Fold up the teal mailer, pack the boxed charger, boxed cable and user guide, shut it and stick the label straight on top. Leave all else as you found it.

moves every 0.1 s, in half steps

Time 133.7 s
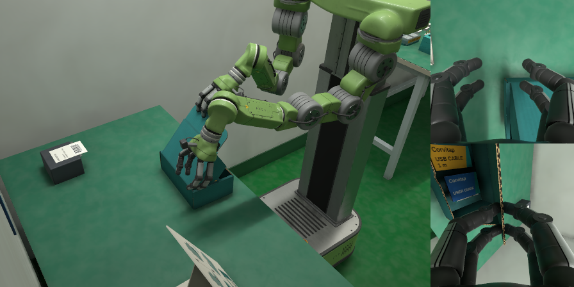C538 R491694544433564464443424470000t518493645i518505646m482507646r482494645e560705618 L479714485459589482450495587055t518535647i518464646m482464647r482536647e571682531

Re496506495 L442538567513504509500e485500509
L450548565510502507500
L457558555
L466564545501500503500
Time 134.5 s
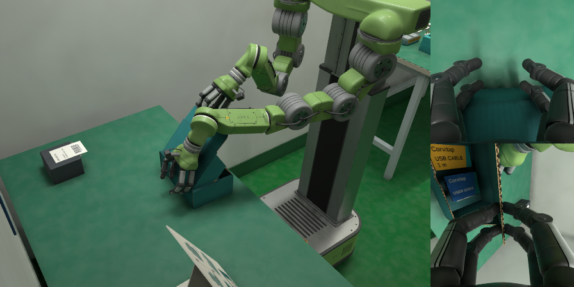C538 R491694545431562463446421471000t518492646i518505646m482506646r482494645e560706618 L466735502456589488452488587055t518535647i518464646m482464647r482536647e565686537

R511514505473500549500 L501512506
R512518508467500562500
R512522508466500564500
R513532509467500562500
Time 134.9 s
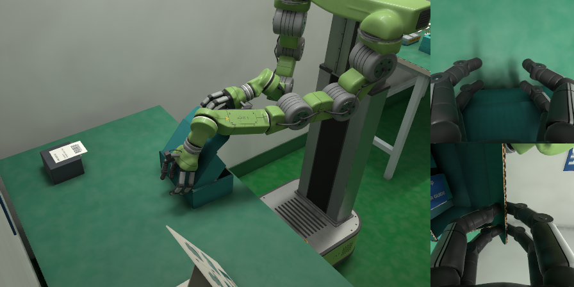C538 R493697546413518454484402492000t518494645i518506646m482508647r482494645e570722636 L466737502456589488452488587055t518535647i518464646m482464647r482536647e565687537

R515542510470500557500t500524486i500462471r500534476
R513554506479500543500e515524539 Le501510498
R507562500486498529500m500460471
R497568493489498524500
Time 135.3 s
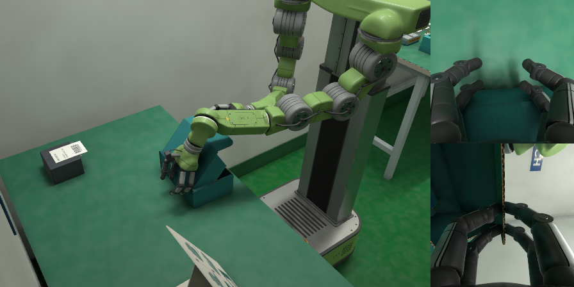C538 R495707548413486453512401507000t518494645i518506646m482506646r482494645e575729648 L466737503456589488452488587055t518535647i518464646m482464647r482535647e565688537

R485566486489500521500 Lr500501500
R475564479491500518500
R474556478494500513500i500463473m500464474r500537473
R482542484498500506500
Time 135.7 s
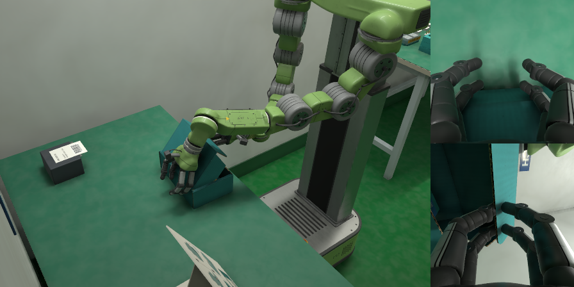C538 R491715545416472455524404515000t518492647i518506645m482505645r482491647e574733644 L465737502456589488452488587055t518535647i518464646m482464647r482535647e565688537

Rt500527483i500463474
Lm500501500r500502500
hold
Rt500521488i500470482m500471482r500532480
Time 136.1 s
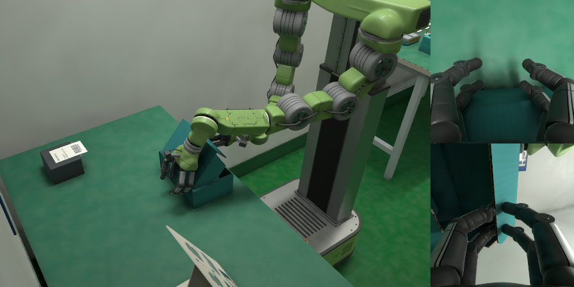C538 R490716545417468455527405517000t518491647i518507645m482505645r482491648e573734643 L466736503456589488452488587055t518535647i518464646m482464647r482535647e565688537

R495524492509498489500t500508497i500489495m500489495r500512495
R494524494510494488500t500499500i500500501m500501500r500499500
R496522495510494488500i500501500 Lr500502500
R498514496510494488500t500499499i500500499m500500499r500498499
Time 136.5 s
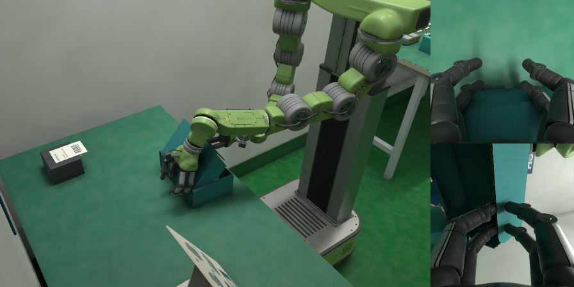C538 R490719544417474451522403514008t518488648i518512647m482510647r482488648e574734645 L466737502456589488452488587055t518535647i518464646m482464647r482537647e565688537

R501508498509492489500t500499499i500499499m500499499r500498499
R503506499505492492500t500496499i500502499m500503499r500494499
R503506499504492493500t500490498i500509499m500509499r500489498
R502506501507494490500t500486499i500517499m500516499r500486499
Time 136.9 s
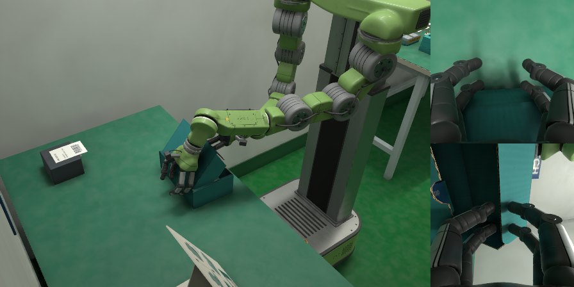C538 R490720544418481446516402511021t518481646i518518646m482519646r482482646e575733647 L466737502456589488452488587055t518535647i518464646m482464647r482537647e565688537

R502506501512496482500t500490500i500517499m500515499r500490500 Lr500499500
R503508502517498473500t500496500i500513499m500511499r500492500
R503508502520500470500i500508500m500505500r500492501
R503508502521500468500i500503500 L502500501501500503500
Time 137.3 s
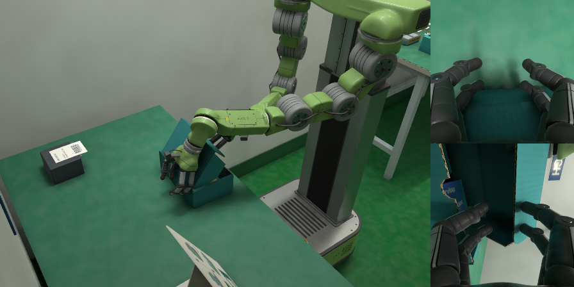C538 R490722545417503444497400499044t518474646i518534645m482535646r482476646e576728649 L466737502456589488452488587055t518535647i518464646m482464647r482537647e565688537

R503506502521500468500i500500501m500497501r500494501e497474491 L502498501497502508500
R505504503521500468500i500494501m500493500r500494500 L503496502495502516500
R505504503520498470500i500493501m500490500 L503496502492502519500m500499500
R505504503520498470500i500493500m500489499r500497500 L506496502491502521500
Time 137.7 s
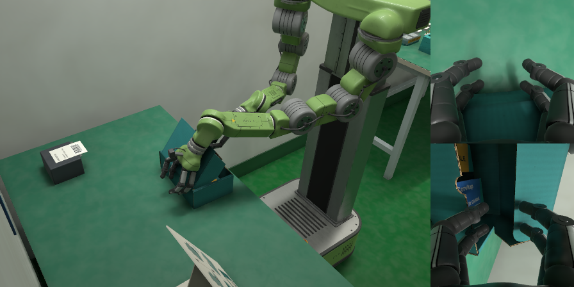C538 R491723545420526445478403486041t518474646i518531646m482534647r482471647e575723647 L465736503448584486454487588055t518535647i518464646m482464647r482536647e570693538

R503500502520500470500i500495500m500489499r500502500 L505498503491502521500
R504500501521500471500t500500501m500490500r500504500 L505498503491502521500
R508510503521500471500m500493500 L505500503490504527500
R508518505520500470500 L507500504488506533500
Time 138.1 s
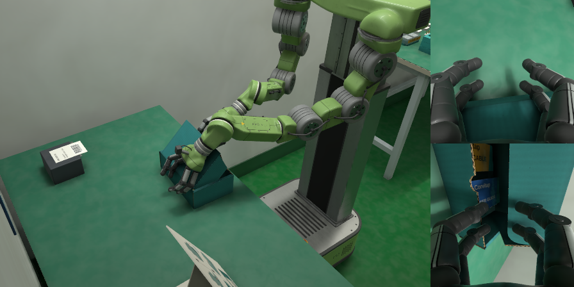C538 R493725546430552452457415470035t518474647i518525646m482522646r482473646e572718641 L465734503434572481459486590055t518535647i518464646m482463647r482535647e577701541

R510522507517500473500m500499501 L508500503487506535500m500501500
R510522507513502480500i500502501 L508502503485506533500
R510524507510502485500m500502501 L509502504485508533500
R510522507508500488500m500504501 L509504504484508535500
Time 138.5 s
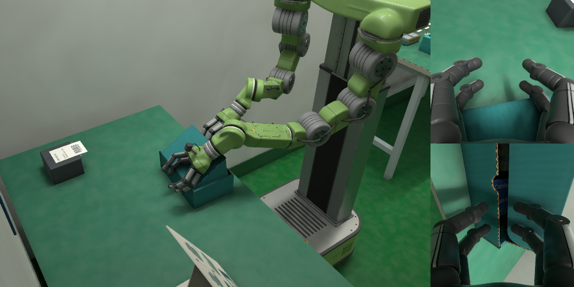C538 R496731548438566457446425463033t518474647i518523646m482520646r482474646e570716638 L465732504419554477465487593055t518535647i518464646m482464647r482535647e586710544

R513520509508500488500i500504501m500505501 L508504503483506537500r500501500
R514516512507502490500i500505501m500506501 L511506502484504532500
R507510507i500505501m500506501 L509508501489504521500m500501500
R502502501501502498500i500505501m500507501
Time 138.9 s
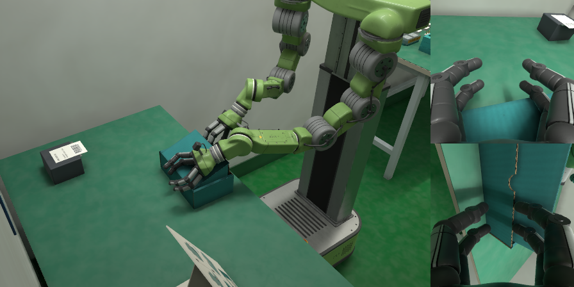C538 R498735550442571460442429460035t518474647i518525646m482523646r482474646e571715638 L466730504411538474469490594055t518535647i518464646m482464647r482536647e593717547

L506512499498502506500r500501500
Ri500504501m500506501
Ri500504501m500507501 L504512501r500501500
hold
R503498502m500507501 L506512502498502506500
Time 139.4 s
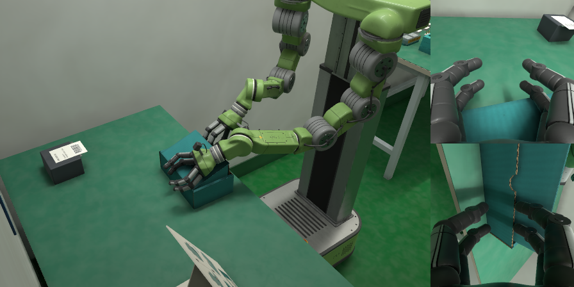C538 R499735550442571460441430460036t518474647i518526647m482525646r482474646e571715638 L466730504411538474468490594055t518535647i518464646m482464647r482536647e593717547

R510498507 L505512503
R513496509 L505512503498502506500r500501500
R514498512i500498499m500500499 L504510505497500508500
R508494524m500497499 L507508504493500514500
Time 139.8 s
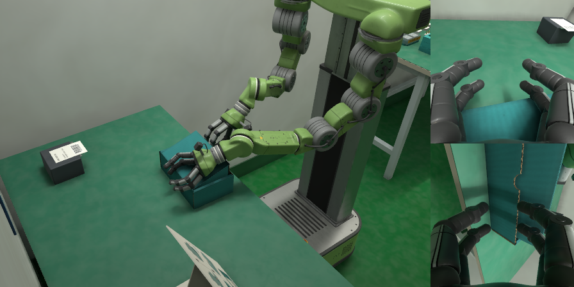C538 R501734552442571460441429460038t518474647i518528647m482530647r482474646e572715641 L466730504410534473468491594055t518535647i518464646m482464647r482536647e594718548

R499488538m500496499 L507508504486502522500
R494484546m500497500 L507506504484500525500
R494484546i500499500 L506506506484500528500
R495484544 L506504506484502528500
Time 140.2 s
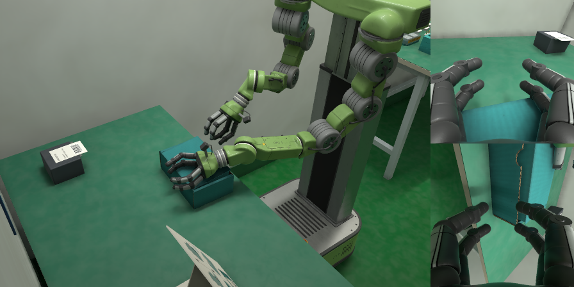C538 R500731562442571460441429461037t518474647i518527646m482526646r482474646e575714646 L467728505406516471470496595055t518535647i518464646m482464647r482536647e598721549

R495486544 L507504504485500526500
R495486544 L505506503489498517500
R494486542e516506513 L502506504495500508500e503506502
R497492527 L501508503m500499499
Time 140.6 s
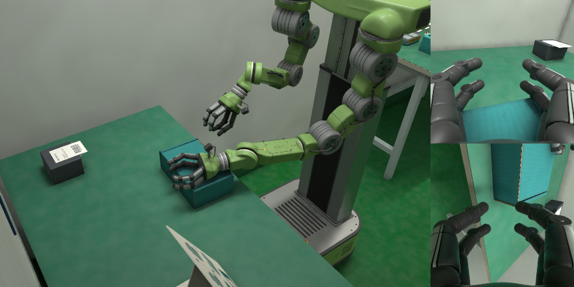C538 R499728571442571459441429461036t518474647i518526646m482526646r482474646e580714651 L467728505405506470470499595055t518535647i518464646m482464647r482536647e599724550

hold
R500500500 Lm500499500
hold
hold
hold
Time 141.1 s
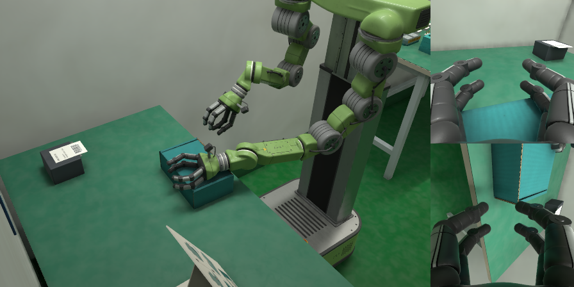C538 R499728571442571460441429461036t518474647i518526646m482526646r482474646e580714651 L467728505405506470470499595055t518535647i518464646m482464646r482537647e599723550

R499500497
R499502497
hold
Lr500499500
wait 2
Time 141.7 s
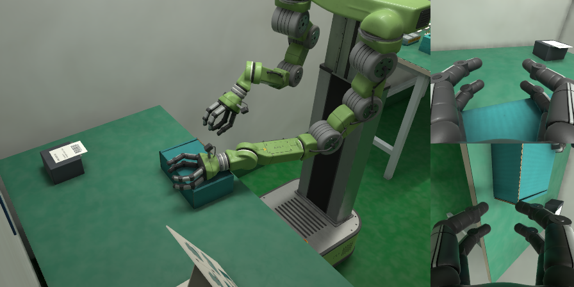C538 R499728571442571460441429461036t518474647i518526646m482526646r482474646e580714651 L467728505405506470470499595055t518535647i518464646m482464646r482537647e599723550

R450496496498498503500t500505500i500495500m500495500r500505500 L496500502502502497500t500506500i500495500m500493500r500505500
R399490494497494505500 L494490501507502490500t500512500i500489500m500486500r500512500
R377488494496494507500t500502499i500499500m500499500r500501500 L492482497509500489500t500516500i500484500m500478499r500520500
R379486495495494508500t500506498i500492498m500493498r500507498 L492478495510500488500t500517499i500482500m500480499r500521499
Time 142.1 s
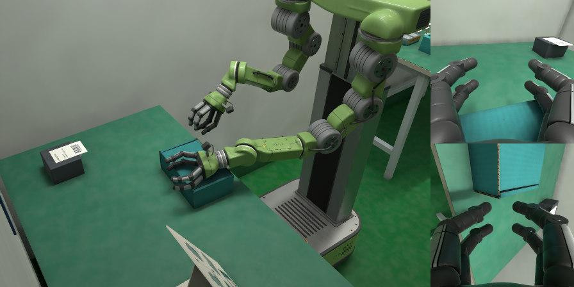C538 R481727569441568457445427460028t518478647i518522646m482522646r482478646e572715642 L466726504405513471470496595076t518547647i518454647m482451647r482547647e598721549

R380484498493494507500t500501500i500499500m500499500r500501500 L494476494509500487500t500516500i500482500m500484500r500517500
R381484499493494507500 L496474495510500485500t500518500i500482500m500486500r500515500
R382486497495494508500i500502501 L494474494512498482500t500516500i500483500m500486500r500514500
R381486496495496508500e453492481 L494474491513498477500m500491500e468476486
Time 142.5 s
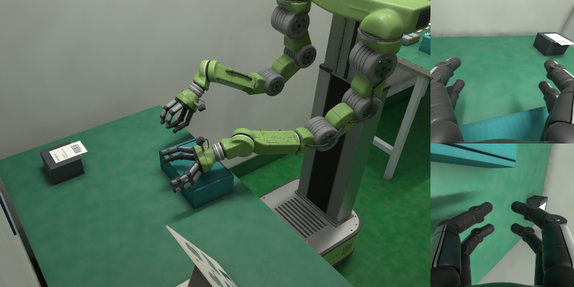C538 R455725568440564451450423461025t518479647i518521646m482521646r482479646e556714633 L465722503408527472469492595122t518569647i518431647m482430646r482569647e594717548

R379486495493496510500 L494478491514498475500t500505500
R379486495495494508500 L494478491514498475500
R379484495495494508500 L495476490514498475500
R381484496495494508500 L495474490514498475500
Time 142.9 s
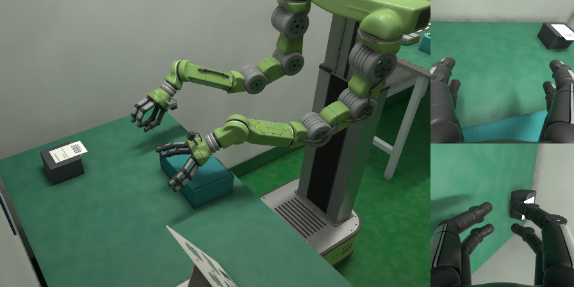C538 R429722567439558446456419462026t518479647i518521647m482521646r482479646e536708628 L463718501415545474466489593126t518575647i518426647m482426646r482574646e586710544

R382484497495494508500 L495474490515498477500
R390484497495496508500 L494476491514498478500
R432488498 L499484494507498486500
R478492500498500503500
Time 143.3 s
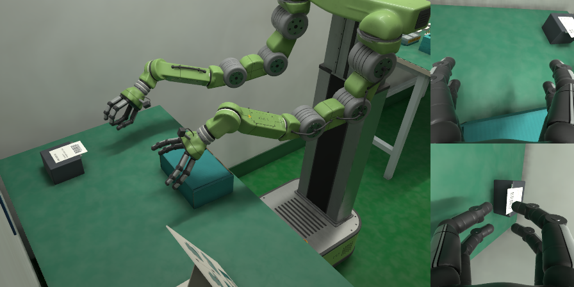C538 R406720566439554442460416463026t518479647i518521647m482521646r482479646e518699625 L461715499423559477462486592126t518575647i518426647m482426646r482574646e579701541

L504498501501500498500
L504494501
R504498498
hold
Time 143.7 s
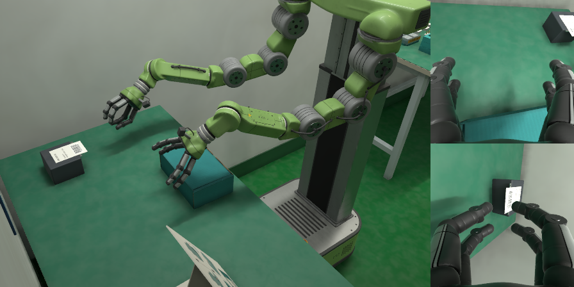C538 R407719566438553442461415464026t518479647i518521647m482521646r482479646e518699625 L462714499423560478462486591126t518575647i518426647m482426646r482574646e579700541

B507500500
B519499500
B531499500
B536499500
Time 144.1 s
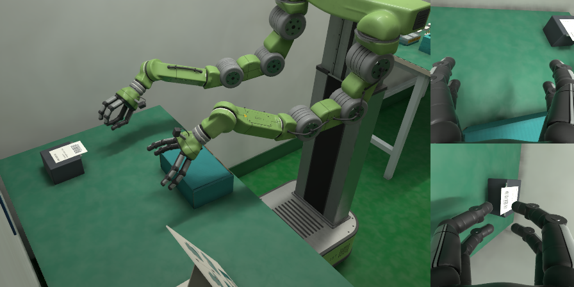C538 R401718563438553442462415464026t518479647i518521647m482521646r482479646e512699621 L457713496423560477462486592126t518575647i518426647m482426646r482574646e572700537

B534499500
B525499500
B512500500
hold
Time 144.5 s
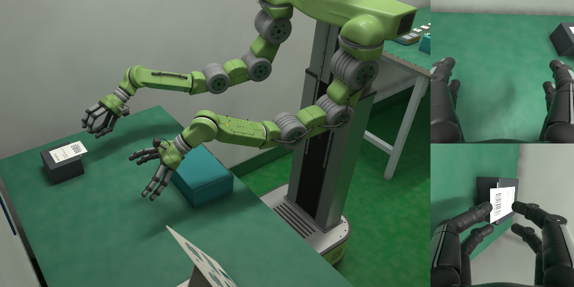C538 R390721555438554442461416464026t518479647i518521647m482521646r482479646e503700616 L445716489424561478462486591126t518575647i518426647m482426646r482574647e564700531

hold
hold
hold
hold
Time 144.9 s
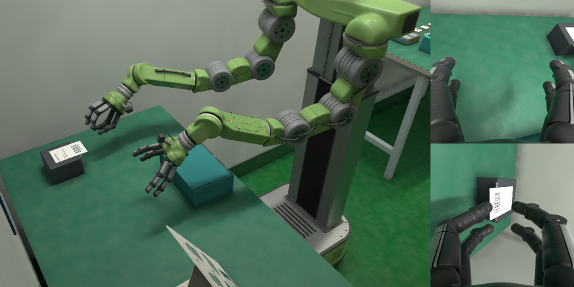C538 R392719557438553442461415464026t518479647i518521647m482521646r482479646e503699616 L448714490423560478462486592126t518575647i518426647m482426646r482574647e564700531

hold
hold
hold
hold
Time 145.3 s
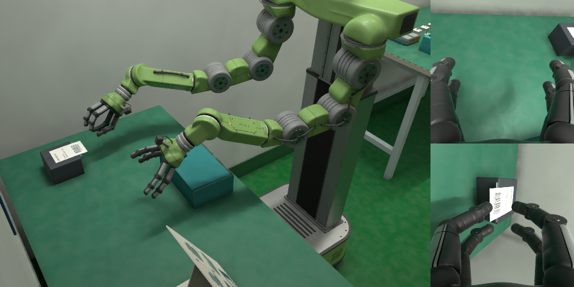C538 R391720556438553442461415464026t518479647i518521647m482521646r482479646e503699616 L447715489423560478462486591126t518575647i518426647m482426646r482574647e564700531

R496530495481498521500
R489560491464498541500
R491564496462500540500
R493542500468502534500
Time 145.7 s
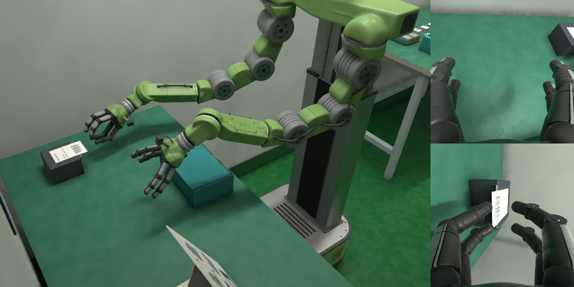C538 R389728555431528433480404481026t518479647i518521647m482521646r482479646e508711618 L447714490423560478462486591126t518575647i518426647m482426646r482574647e564700531

R494538498470502531500
R487534494477502524500
R475526486487502516500
R468514476
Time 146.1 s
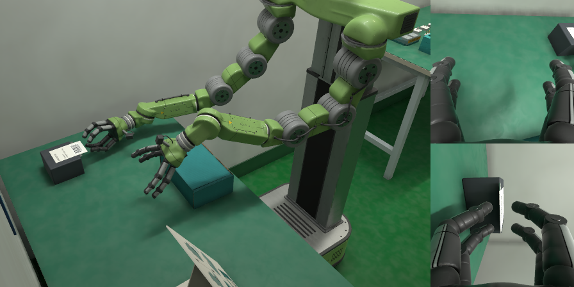C538 R385735553427505431497400497026t518479647i518521647m482521646r482479646e504715617 L447714490423560478462486591126t518575647i518426647m482426646r482574647e564700531

R464506474
R476498482500502500500
R493496493
hold
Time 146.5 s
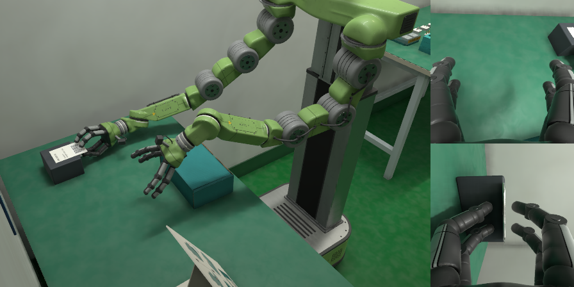C538 R380736549427504432497400498026t518479647i518521647m482521646r482479646e495707613 L447714490423560478462486591126t518575647i518426647m482426646r482574647e564700531

hold
hold
hold
hold
R506492502
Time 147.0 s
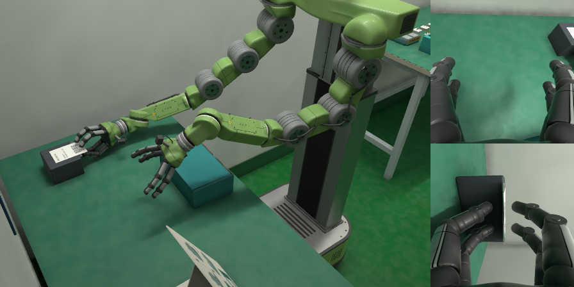C538 R380736549427504432497400497026t518479647i518521647m482521646r482479646e495706613 L447714490423560478462486591126t518575647i518426647m482426646r482574647e564700531

hold
hold
hold
hold
R506496502t500505500i500495500m500495500r500505500
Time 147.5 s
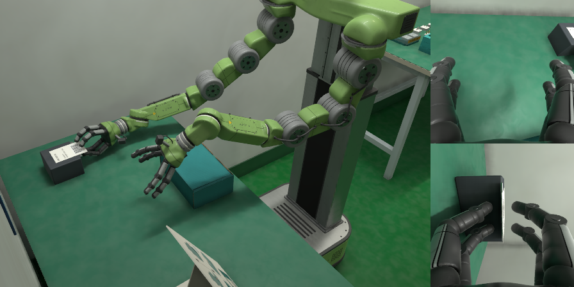C538 R380735549427504432497400497026t518479647i518521647m482521646r482479646e496707613 L447714490423560478462486591126t518575647i518426647m482426646r482574647e564700531

hold
R506494502t500505500i500495500
R506492502t500505500i500495500m500495500r500505500
Rt500505500i500495500m500495500r500505500
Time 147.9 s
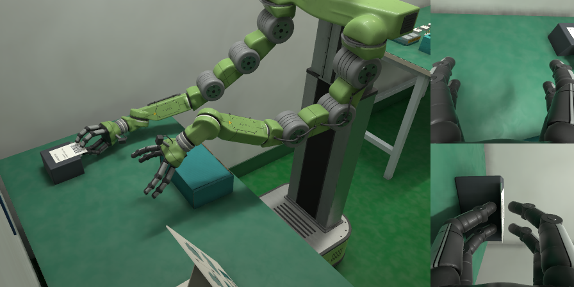C538 R380735549427504432497400497014t518485647i518515647m482516646r482484646e497708614 L447714490423560478462486591126t518575647i518426647m482426646r482574647e564700531

Rt500505500i500495500m500495500r500505500
Rt500505500i500495500m500495500r500505500
Rt500505500i500495500m500495500r500505500
Rt500505500i500495500m500495500r500505500
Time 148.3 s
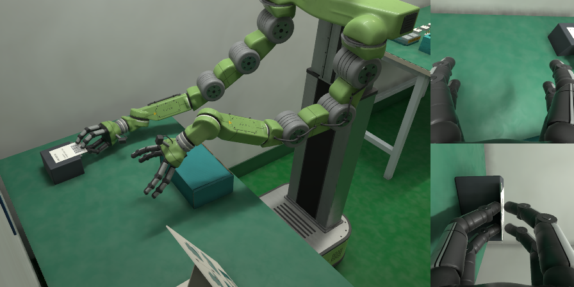C538 R380735549427504432497400497002t518492647i518510647m482510647r482490647e497708614 L447714490423560478462486591126t518575647i518426647m482426646r482574647e564700531

Rt500504500i500495500m500495500r500505500
Rt500501499i500498499m500499499r500501499
R504494501t500511494i500484491m500485492r500514492
R506484502t500521487i500470481m500471482r500528482
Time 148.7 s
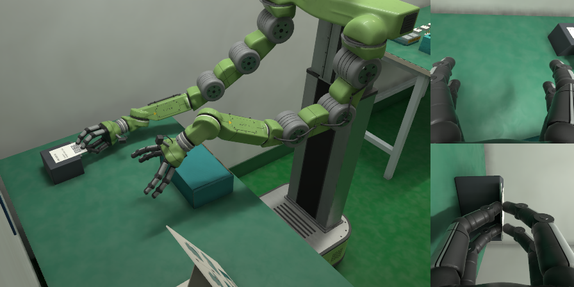C538 R380735549427504432497400497000t518494646i518507646m482507646r482494646e497708614 L447714490423560478462486591126t518575647i518426647m482426646r482574647e564700531

R509472504t500528482i500463473m500464474r500536474
R511462505t500526483r500535476
R509454504500500500500m500466476r500534476
R508450503502500497500
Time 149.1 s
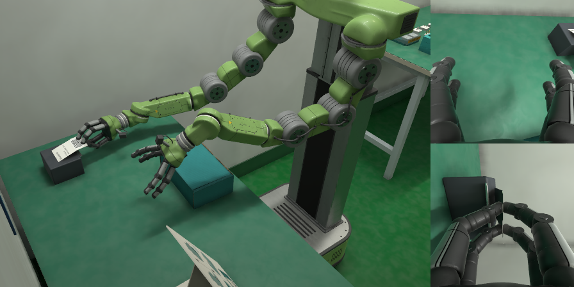C538 R381729550427504432497400497000t518496645i518506646m482505645r482495645e500711615 L447714490423560478462486591126t518575647i518426647m482426646r482574647e564700531

R506446502503500495500
R508442503504500493500
R508444503504500493500
R505464503
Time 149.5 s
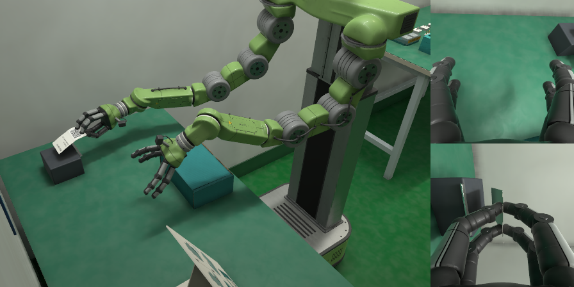C538 R382717551427510432492400494000t518496645i518506646m482505645r482495645e502709616 L447714490423560478462486591126t518575647i518426647m482426646r482574647e564700531

hold
hold
hold
hold
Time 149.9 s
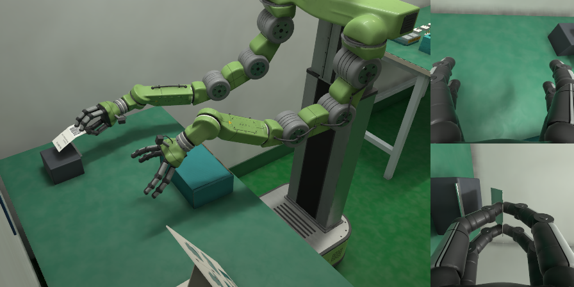C538 R382716551427510432492401494000t518496645i518506646m482505645r482495645e502709616 L447714490423560478462486591126t518575647i518426647m482426646r482574647e564700531

R545494493 L512498503494514491500
R587494488501500498500 L522496507486528481500
R606496483 L526494508484534477500
R606492483 L526494508485534479500
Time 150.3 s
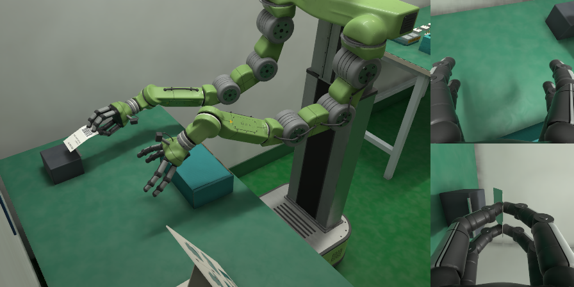C538 R396715549427511433491401493000t518496645i518506646m482505645r482495645e515715617 L450714491427567485477497597126t518575647i518426647m482426646r482574647e563698529

R604496484500502500500e582536510 L524496506486534477500
R599498484 L522496507485534476500
R600498482 L522496507485534476500
R602496483 L522494507484534477500
